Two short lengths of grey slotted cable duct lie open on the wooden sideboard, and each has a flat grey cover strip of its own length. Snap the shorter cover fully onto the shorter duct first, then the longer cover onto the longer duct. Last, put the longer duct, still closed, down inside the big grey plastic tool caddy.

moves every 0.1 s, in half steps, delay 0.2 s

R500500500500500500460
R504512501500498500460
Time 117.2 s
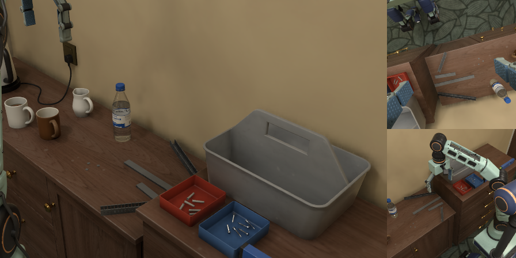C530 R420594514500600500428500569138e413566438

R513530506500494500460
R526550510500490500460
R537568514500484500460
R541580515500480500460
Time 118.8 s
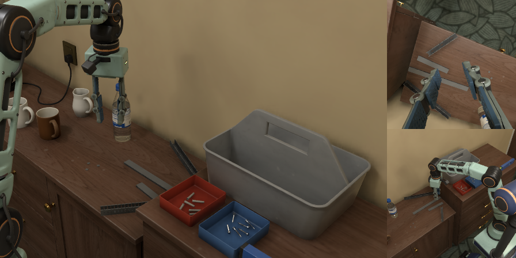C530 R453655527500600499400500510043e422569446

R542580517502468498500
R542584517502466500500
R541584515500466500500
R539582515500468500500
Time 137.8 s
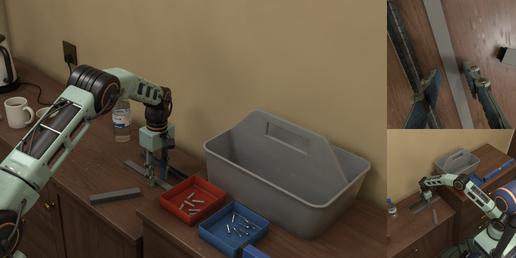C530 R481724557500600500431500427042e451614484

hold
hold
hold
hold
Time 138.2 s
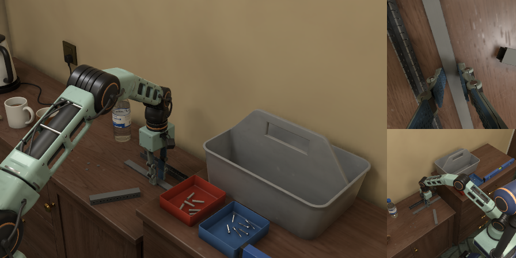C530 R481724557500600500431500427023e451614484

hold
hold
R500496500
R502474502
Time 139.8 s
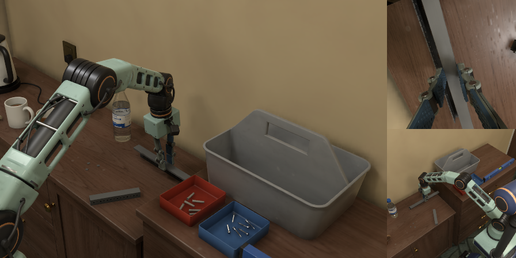C530 R488713563511599510430515430023e450610482

R507516507
R505514503
R505510503
R505504505
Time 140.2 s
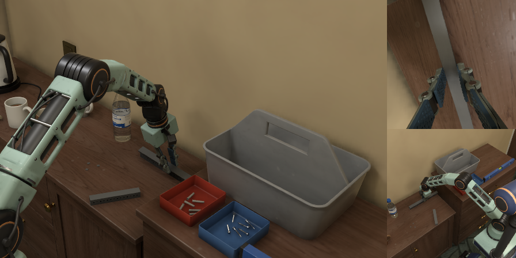C530 R490718566520596520432528432023e447606482

R507500507
R505500505496500503500
R503502504491500508500
R505502505486500515500
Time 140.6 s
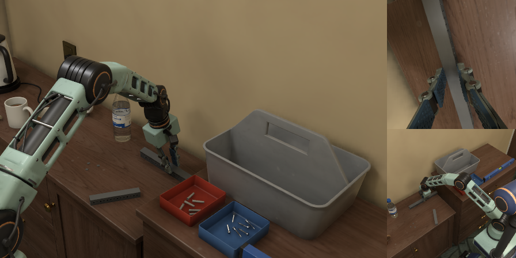C530 R491719567519596519432527432023e447608483

R507504505483500519500
R505504505481500520500
R505504505483500517500
R501506504488500512500
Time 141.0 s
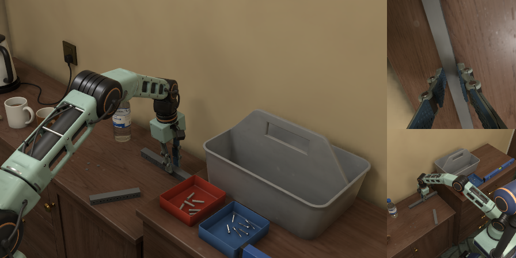C530 R493719568508599508430511430023e452618486

R500506500493500505500
R498504500
hold
hold
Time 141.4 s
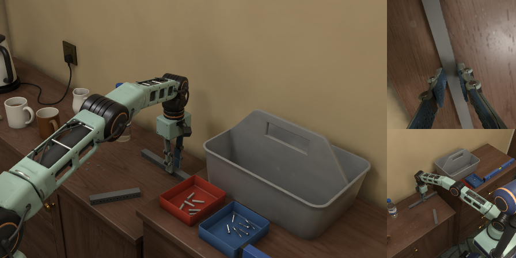C530 R493720568500600500429500429023e455635490

hold
R500508500
R500514500
R500520500
R500524500498500500500
R500530500
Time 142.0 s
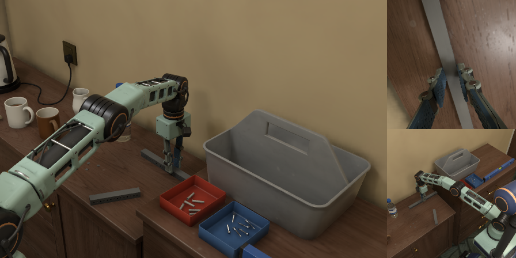C530 R493720568500600501429501429023e455636490

R500532500
R500534500
R500534500
hold
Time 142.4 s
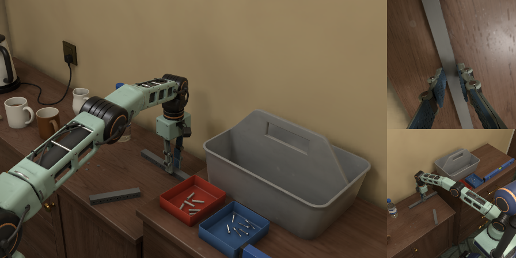C530 R493720568500600501429501429023e455637491

hold
R500508502
R500510500
R500508498
R499502496
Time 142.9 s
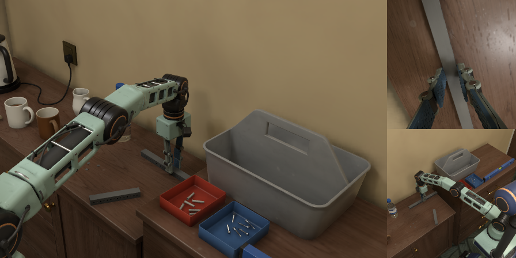C530 R493720569500600500429500429023e455637491

R498490498
R496474499
R492448499
R491430497
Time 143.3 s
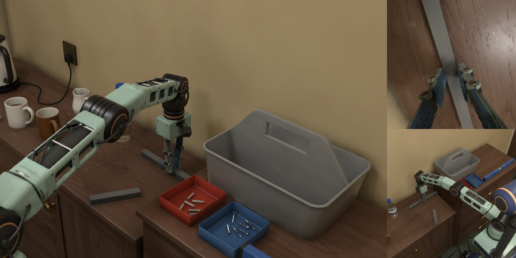C530 R493720568500600500429500429023e454636490

R489412496
R487402494
R486396492
R490394490
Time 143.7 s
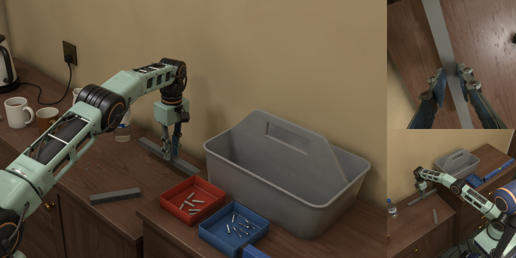C530 R491705568500600500429500429023e453627489

R493398483
R495398481
R499400474
R507400468
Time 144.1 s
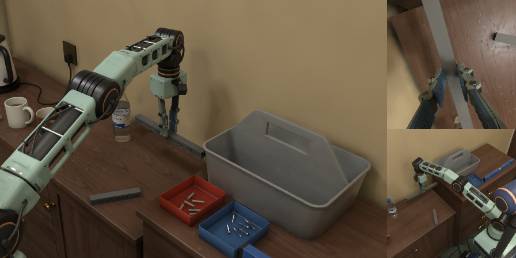C530 R489682566501600500429501429023e451618486

R515404459502500500500
R521414449
R534420439502498498500
R543432433501498496500
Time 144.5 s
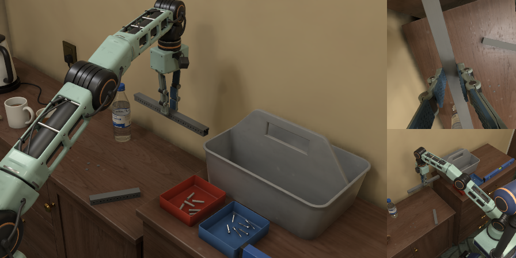C530 R490660559501600501430501429023e450610482

R550446426503500495500
R555456423504500497500
R563466422504500497500
R568476423502500498500
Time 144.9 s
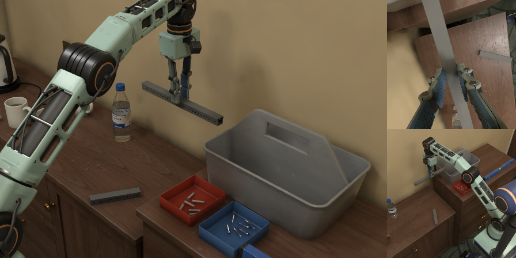C530 R499645544503600503430505428023e452595469

R568482423501500496500
R571484420
R571488420502500498500
R571494422502500498500
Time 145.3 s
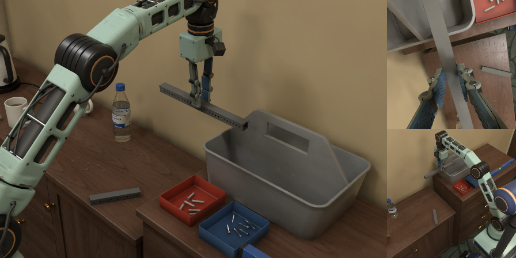C530 R513639527505600506431508428023e455587457

R574496424
R572496426
R574498428500500498500
R576498425
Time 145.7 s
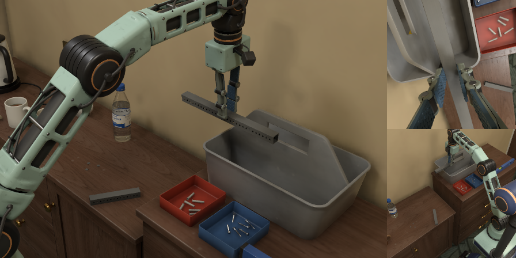C530 R529637510507600507431510428023e460586448

R569498431
R560502440
R548500453
R536500465
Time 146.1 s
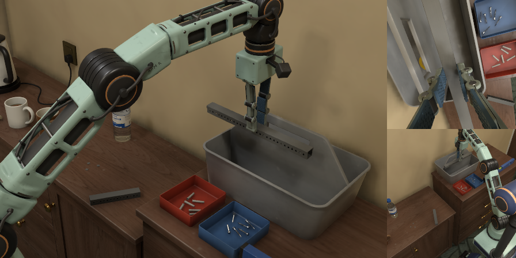C530 R545636494507599508431510428023e469591444

R519500482
hold
hold
hold
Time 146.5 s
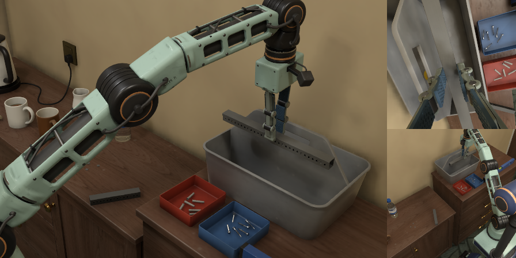C530 R553636486507599507431510428023e475597442

hold
R498514502
R497532505498500502500
R497550505
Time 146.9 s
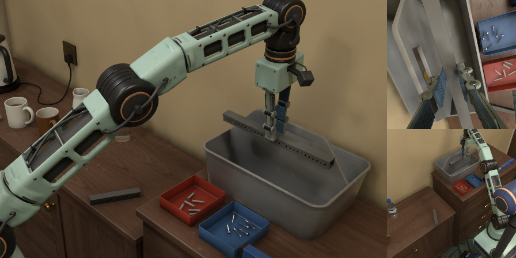C530 R553637486508599507431510428023e475597443

R499566504497500505500
R498576502495500505500
R500588502495500505500
R500590500497500505500
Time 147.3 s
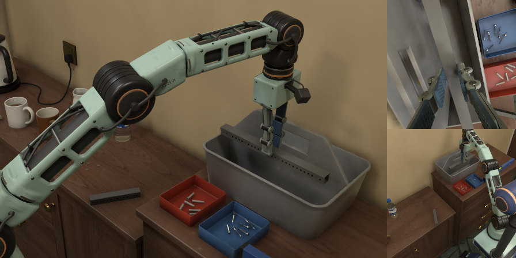C530 R553649487505600505431507428023e474595442

R502588500496500503500
R502578500496500503500
R500564502496500503500
R500550500
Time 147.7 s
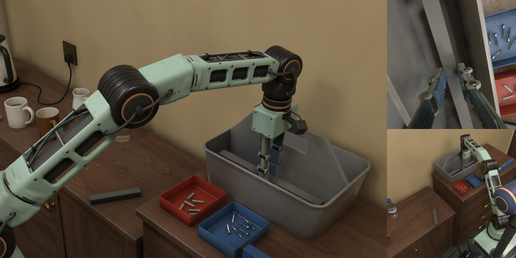C530 R553669487501600501431502428023e475597443

R500538500
R500520500
hold
hold
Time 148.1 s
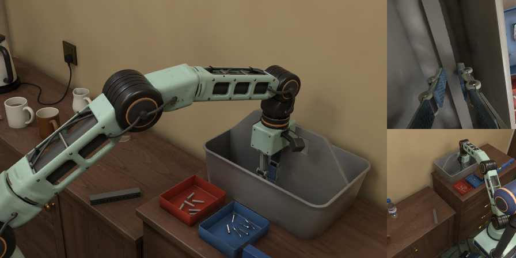C530 R553679487500600500431500428023e477600444

hold
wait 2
R500504500
R500508500
R500510498
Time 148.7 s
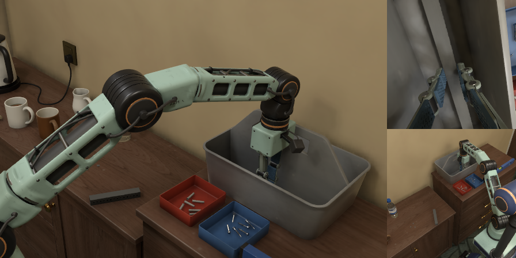C530 R553679487500600500431500428023e477600443

R500508498
R500508500
R500508500
R500508500
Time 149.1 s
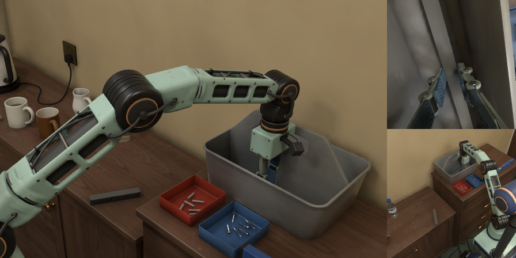C530 R553681487500600500431500428023e477600443

R500500500
hold
hold
hold
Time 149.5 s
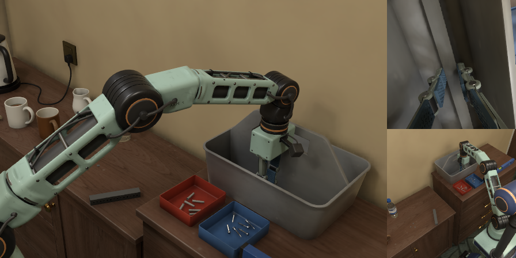C530 R553682487500600501431501428023e477600443

hold
hold
R500500500500500500513
hold
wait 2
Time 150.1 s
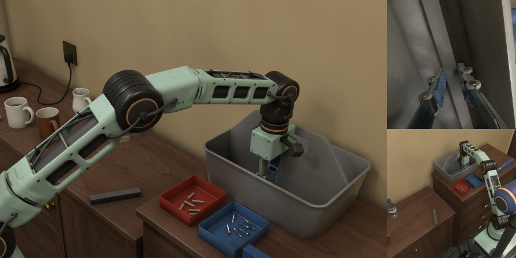C530 R553682487500600500430500428025e477600443

hold
hold
R500492500
R500478500
R500454500
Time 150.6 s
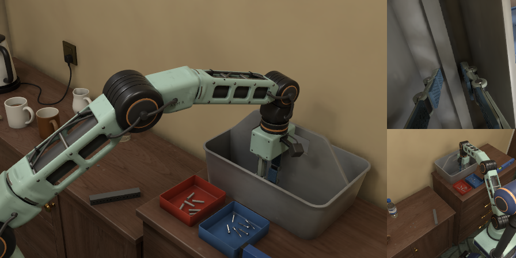C530 R553682487500600500431500428036e477600443

R500430500502500498500
R500412500504500497500
R500402498506500497500
R495404497503500495500
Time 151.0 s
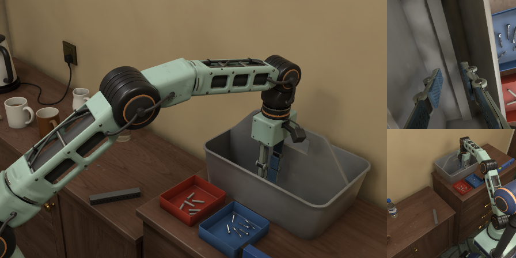C530 R553670487501600501431502428036e476598443

R484406493504500497500
R474410488
R462418480500500500500
R458430479
